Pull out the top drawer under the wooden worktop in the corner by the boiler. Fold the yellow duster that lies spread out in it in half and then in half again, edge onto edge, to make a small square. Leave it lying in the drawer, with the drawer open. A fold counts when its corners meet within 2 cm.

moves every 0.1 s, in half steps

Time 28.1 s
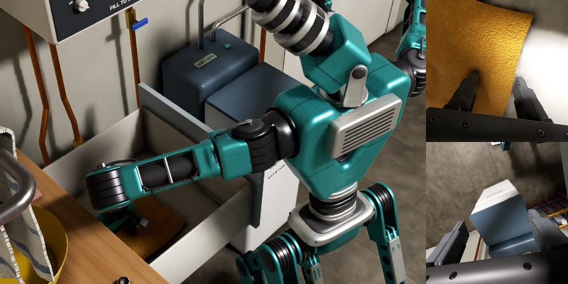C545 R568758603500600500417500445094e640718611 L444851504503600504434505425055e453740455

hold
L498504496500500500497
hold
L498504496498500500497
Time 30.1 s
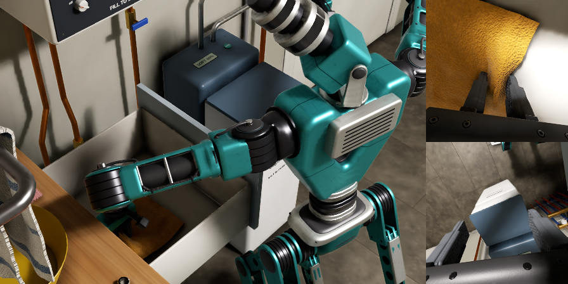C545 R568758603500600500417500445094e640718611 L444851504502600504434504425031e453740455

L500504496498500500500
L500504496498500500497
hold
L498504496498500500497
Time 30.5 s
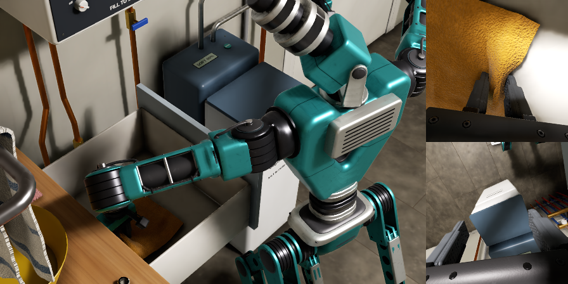C545 R568758603500600500417500445094e640718611 L444851504503600504434504425027e453740455

hold
L500504498500500500497
L500504498
hold
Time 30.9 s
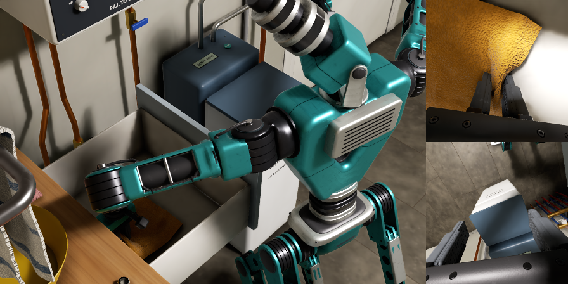C545 R568758603500600500417500445094e640718611 L444851504503600504434505425021e453740455

hold
L500504498498500502497
L500504498498500502508
L500504498498500500497
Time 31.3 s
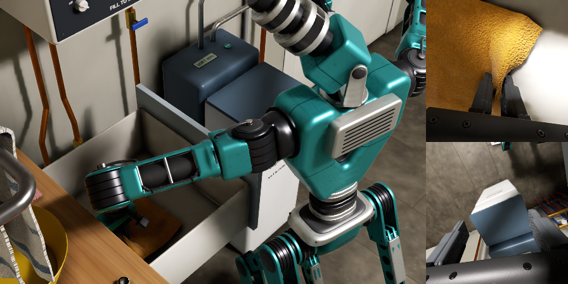C545 R568758603500600500417500445094e640718611 L444851504502600503434504425018e453740455

hold
hold
L500504496500500500497
hold
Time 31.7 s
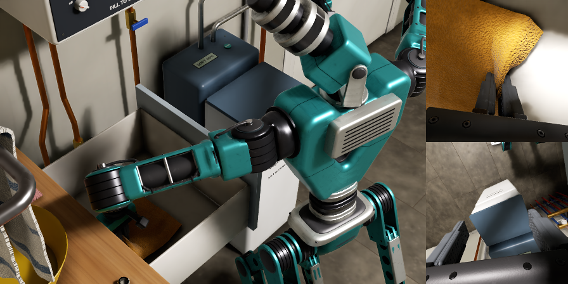C545 R568758603500600500417500445094e640718611 L444851504503600504434504425012e453740455

L500506496498500500497
hold
L500504496500500500503
L500504496500500500497
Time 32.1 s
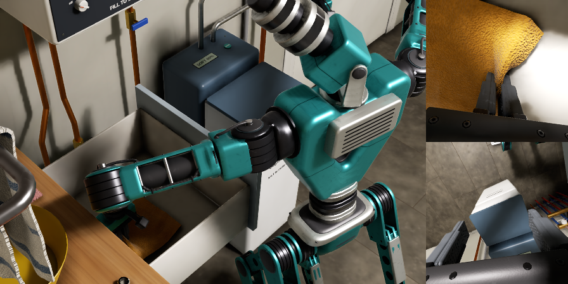C545 R568758603500600500417500445094e640718611 L444851503503600504434504425011e453740455

L500506498498500500497
hold
L500504496500500500497
hold
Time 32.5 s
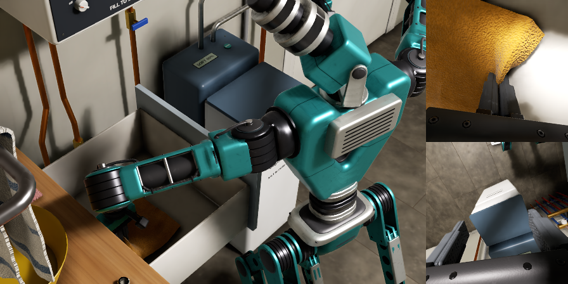C545 R568758603500600500417500445094e640718611 L444851504503600504434505425006e453740455

L500506498498500500497
L500506498498500500508
hold
hold
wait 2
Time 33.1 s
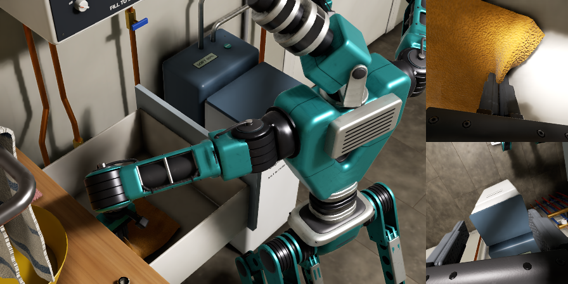C545 R568758603500600500417500445094e640718611 L444851504503600503434504425006e453740455

L502496498
L502484500
L506468506498500502500
L509456511496500504500
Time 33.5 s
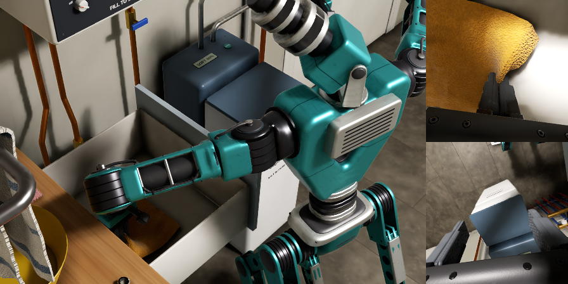C545 R568758603500600500417500445094e640718611 L445846504502600502434503425006e454739453

L515458515491500507500
L519466519489500511500
L517476519489500509500e493494522
L511486513492500505500
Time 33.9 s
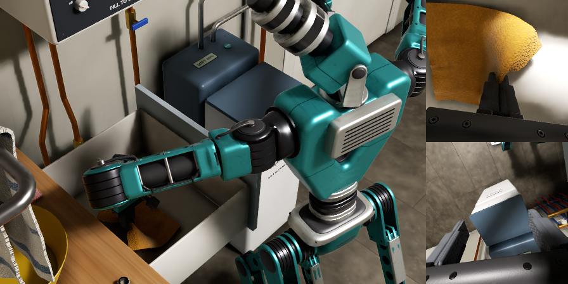C545 R568758603500600500417500445094e640718611 L448839508495600496434494425006e453737454

L504494504496500504500
L502498500498500502500
hold
hold
hold
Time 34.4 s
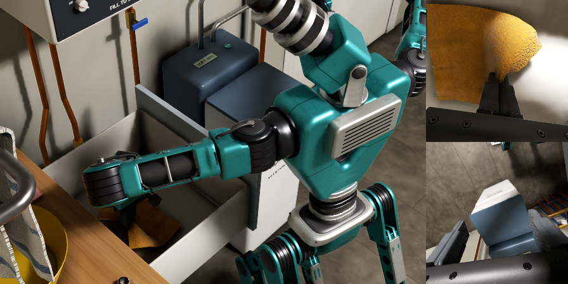C545 R568758603500600500417500445094e640718611 L449838508494600493434491425006e453737455

L507504509496498504500
L517508519491498507500
L526512528487498511500
L532516534485498513500
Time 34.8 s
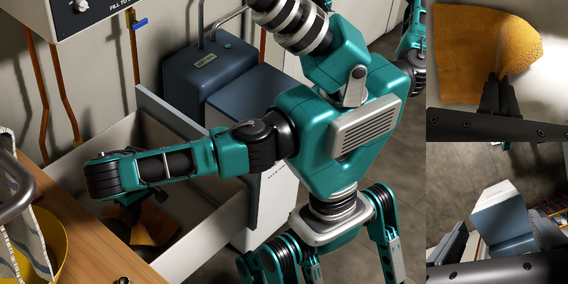C545 R568758603500600500417500445094e640718611 L452840512489599488436483425006e451739463

L532522532489498509500
L526528528494498506500
L519528519
L513522513
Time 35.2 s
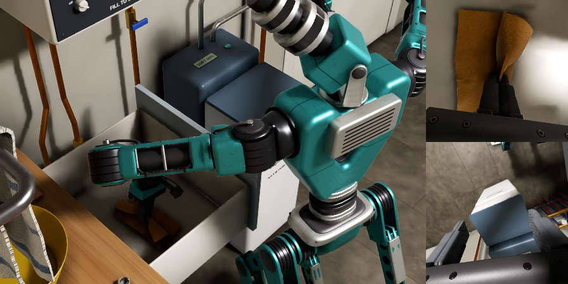C545 R568758603500600500417500445094e640718611 L458846518484597481437476426006e451744475

L508514507
hold
hold
hold
hold
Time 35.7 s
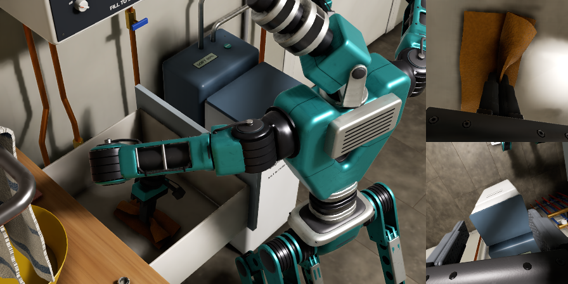C545 R568758603500600500417500445094e640718611 L459847519484597482437476426006e451745477

hold
hold
L500500500500500500512
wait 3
L500500500500500502518
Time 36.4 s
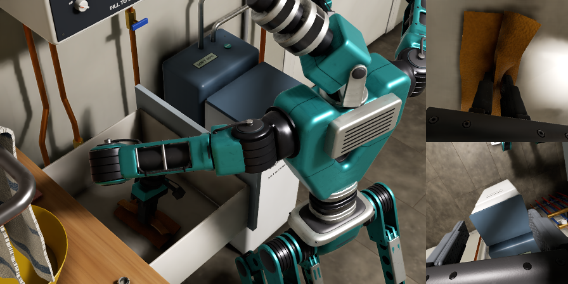C545 R568758603500600500417500445094e640718611 L459847519485597482437476426018e451745476

hold
hold
L500500500
hold
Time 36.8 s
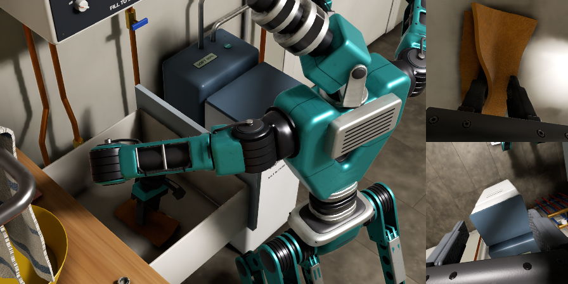C545 R568758603500600500417500445094e640718611 L459847519484597482437476426034e451745477

L500490500
L500478502e496482496
L502460502500496500500
L504444502500488500504
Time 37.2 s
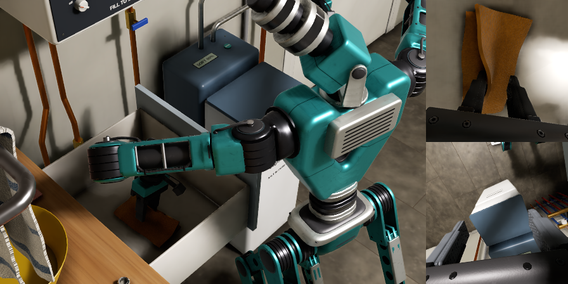C545 R568758603500600500417500445094e640718611 L459842519484597482438476425034e451742475

L504448504504480498500
L502462506506472500511
L502472506506466500500
L502478506504466500505
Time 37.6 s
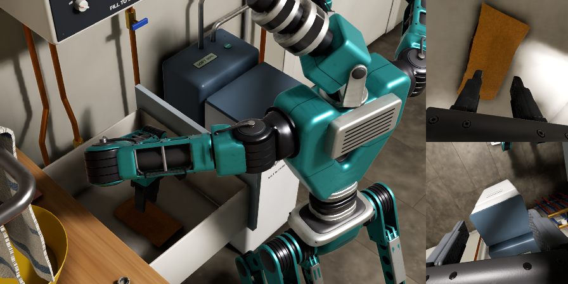C545 R568758603500600500417500445094e640718611 L460833521488598483455479413045e450739471

L502482506506466500500
L502484506506466500505
L502484504506466500500
L502484504506466500505
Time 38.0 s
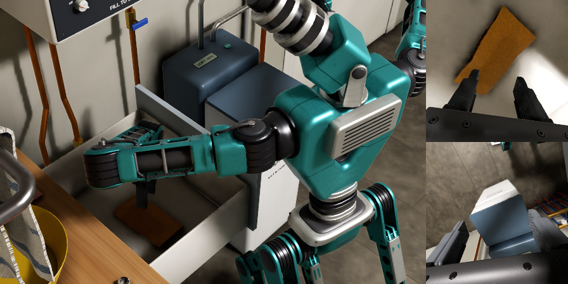C545 R568758603500600500417500445094e640718611 L460829522491598484476482404055e450738468

L502486504506466500500e500492496
L502486506506466500505
L502486506506468500500
L500486506506468500505
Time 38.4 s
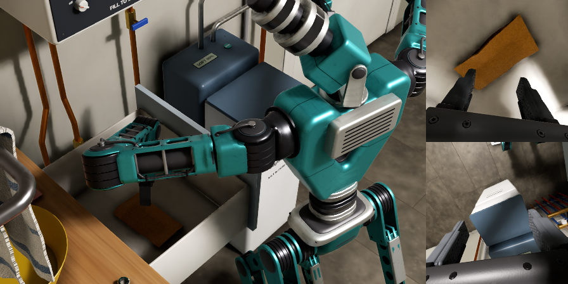C545 R568758603500600500417500445094e640718611 L460826523495599487503487401065e450737466

L502486506506466500500
L502486506506466500504
L500486504506466500500
L502486506506466500505
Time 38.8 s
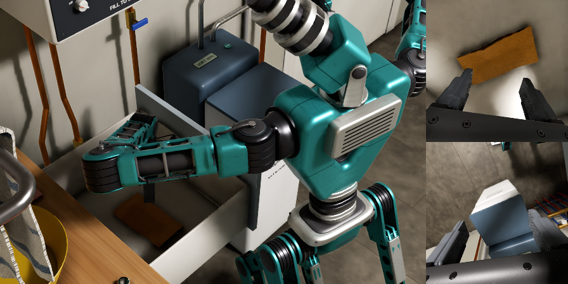C545 R568758603500600500417500445094e640718611 L460823524497599490528491405074e451736464

L502486506506466500500
L500486506506466500505
L500486506506468500500
L502486506506468500504
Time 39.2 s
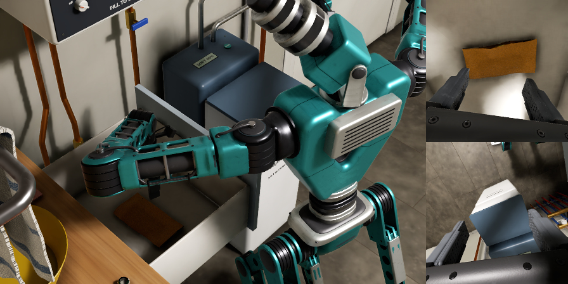C545 R568758603500600500417500445094e640718611 L461819526499600495555496417084e451736461

L502486506506468500500
L500486506506470500500
L500490504504476500500
L500494504504484500500
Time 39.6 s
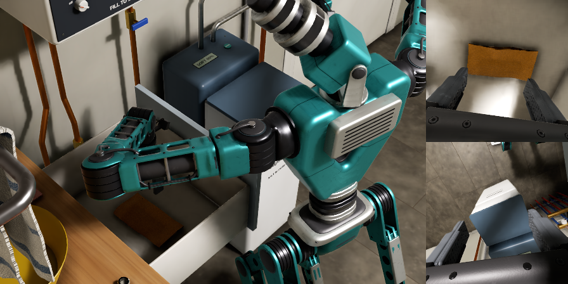C545 R568758603500600500417500445094e640718611 L461816527500600499573500431088e452735459

hold
L500500500500498500503
L500500500
hold
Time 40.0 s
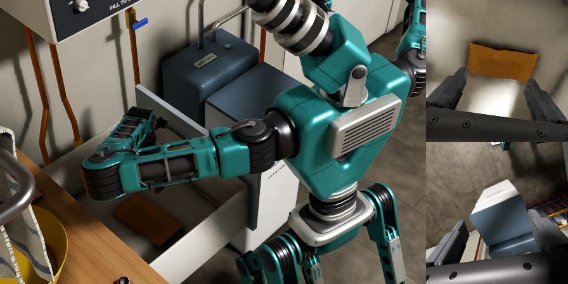C545 R568758603500600500417500445094e640718611 L461816527500600500575500434091e452735459

hold
hold
L496508502500502498497e498494506
L490520503498502498496
L479538509496502496500
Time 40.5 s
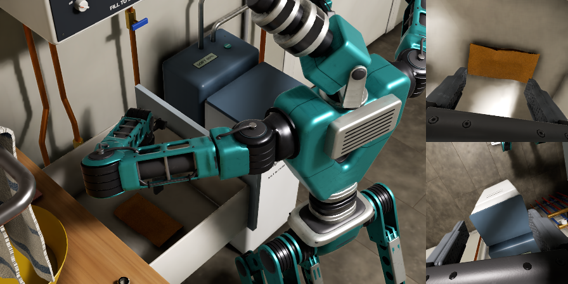C545 R568758603500600500417500445094e640718611 L460817527500600500574499433091e451735461

L473556512494502494500
L465570514492502493497
L463576515492502493500
L465570514494502494497
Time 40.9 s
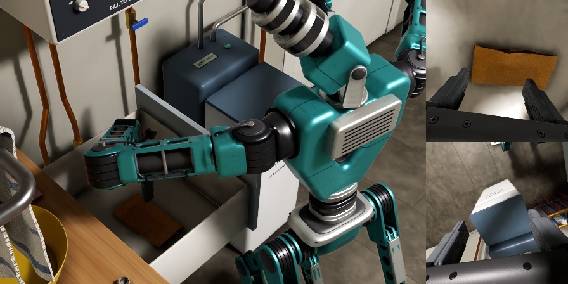C545 R568758603500600500417500445094e640718611 L452833531506600494573491432084e450740471

L469560512494502494500
L477544508496502496497
L487526507498502498500
L494510504500500500497
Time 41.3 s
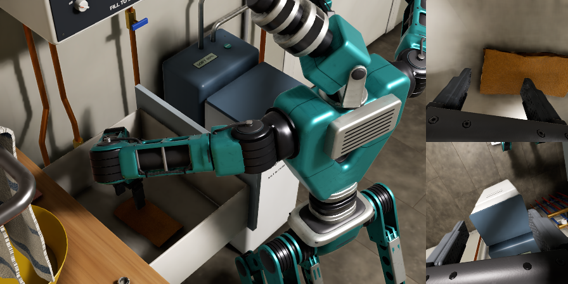C545 R568758603500600500417500445094e640718611 L447843533510599490572486432078e451746479

hold
L500500500500500500497
hold
L500500500500500500497
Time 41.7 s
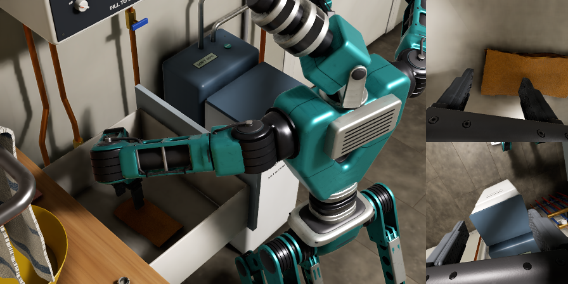C545 R568758603500600500417500445094e640718611 L447843533510599490572486432072e451746479

hold
L500500500500500500497
hold
L500498500500500500497
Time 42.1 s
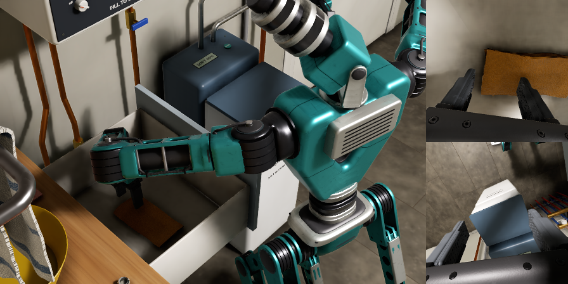C545 R568758603500600500417500445094e640718611 L447843533510599490572486432066e451746479

hold
L500500500500500500497
hold
L500502500500500500497
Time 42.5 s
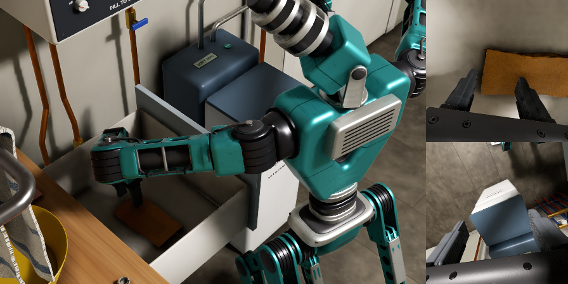C545 R568758603500600500417500445094e640718611 L447843533510599490572486432060e451746479

L500508500
L500516500
L500524500
L500530500
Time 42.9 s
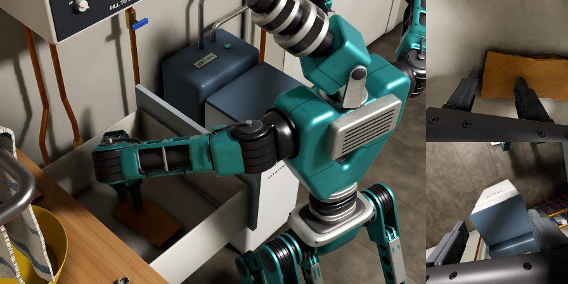C545 R568758603500600500417500445094e640718611 L447847533510599490572486432057e452748480

L502528498
L502520498
L500510500
hold
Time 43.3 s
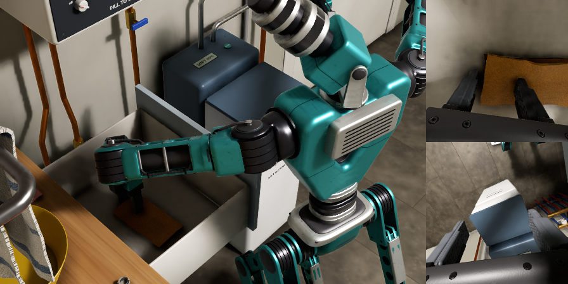C545 R568758603500600500417500445094e640718611 L447850533510599490572486432057e452750481

hold
L498504500
L498502500e500492506
Le500492506
hold
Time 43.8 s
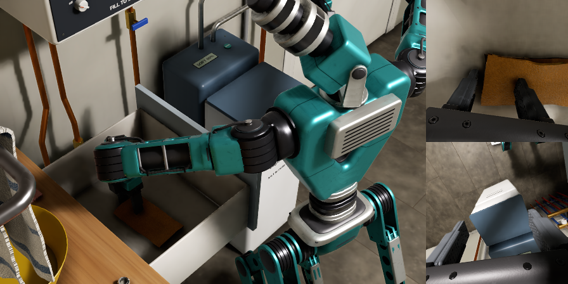C545 R568758603500600500417500445094e640718611 L447850533510599490572486432057e452749482

L500502498
hold
L500502498500500500497
L500502498500500500496
hold
L500502500500500500497
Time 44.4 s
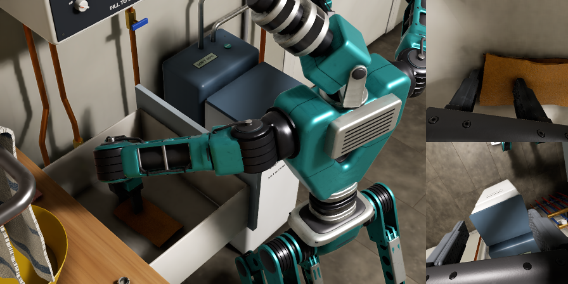C545 R568758603500600500417500445094e640718611 L447850533510599491572487432053e452749482

hold
L500502500500500500497
hold
L500500500500500500497
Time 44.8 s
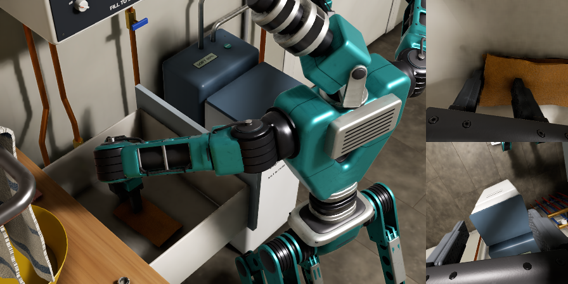C545 R568758603500600500417500445094e640718611 L447851533510599491572486432047e452749482

hold
L498502500
L498502500500500500497
hold
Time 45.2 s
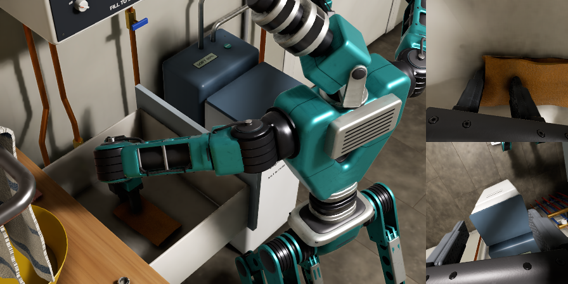C545 R568758603500600500417500445094e640718611 L447850532510599490572486432042e452749482

L500502500500500502497
hold
L500502500500500500497
hold
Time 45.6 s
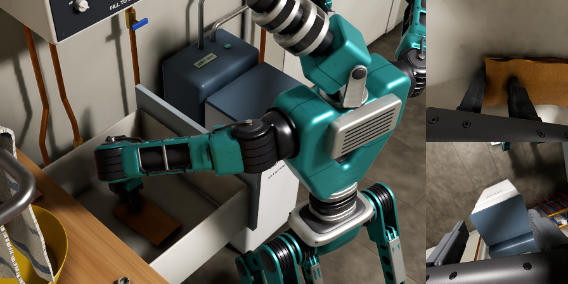C545 R568758603500600500417500445094e640718611 L447850532510599490572486432036e452749482

L500502500500500500497
hold
L500502500502500500497
hold
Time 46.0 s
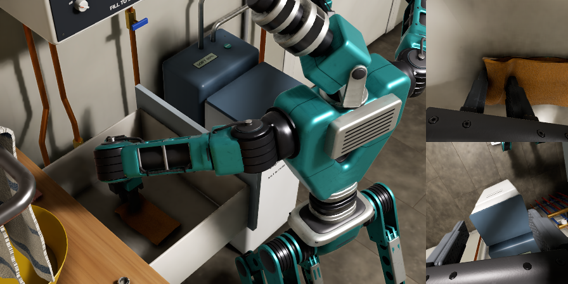C545 R568758603500600500417500445094e640718611 L447850532510599490572486432031e452749482

L500502500500500500497
hold
L498502502500500500497
hold
